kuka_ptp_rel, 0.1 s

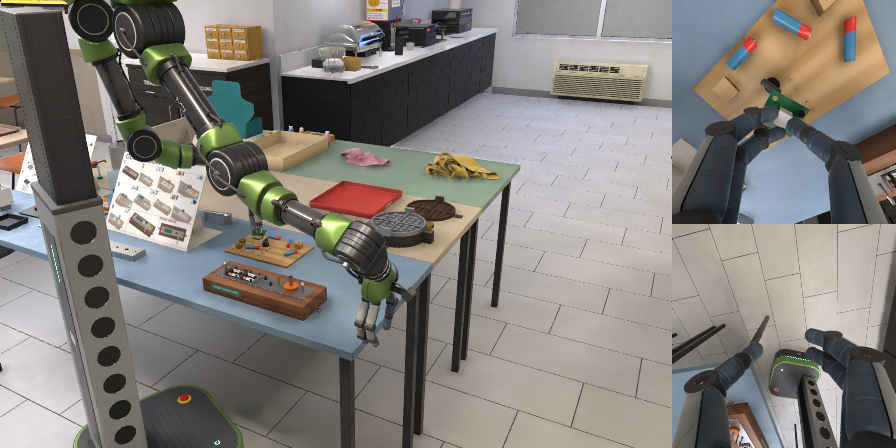R joints 77 38 44 40 -88 81, 281 -783 201, 0 0 -100, -95 -31 0, 46, tips 0 -32 145, 12 31 147, -12 31 147. L joints -12 7 72 40 -86 77, 464 66 87, 1 0 -100, -33 -94 -1, 4, tips 0 12 145, 12 -14 147, -12 -4 145. Torso joints 817. Base. Camera -400 -1577 902, 54 74 -40, 80 -59 -2

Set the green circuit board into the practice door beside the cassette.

R: GRIP(46.4)
L: PTP_REL {A1 -2.36, A2 1.57, A3 -1.54, A4 -2.84, A5 -4.64, A6 -6.77}
L: GRIP(0.0)
